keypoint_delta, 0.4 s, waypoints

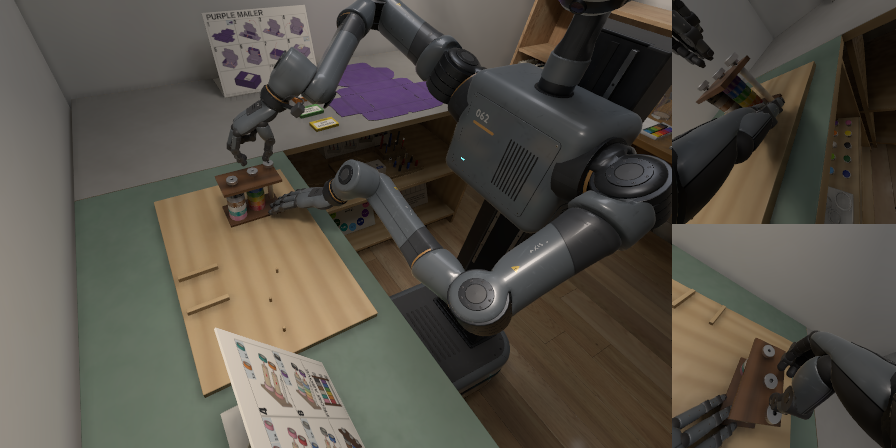R -170 489 700, 1 100 1, -98 1 -21, 34, tips 17 21 123, 26 72 124, 6 72 124, -13 40 66. L -32 655 660, -6 100 2, 94 6 -34, 28, tips 58 -103 74, 33 -143 96, 6 -153 101, -22 -144 97. Base. Camera 660, 4 71 70, 100 -5 0

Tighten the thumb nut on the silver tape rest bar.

R506501508481501533515500463t500500500i500500500m500500500r500500500 L494511499501496502529502491t500500500i500499500m499517516r500500500 B500500500
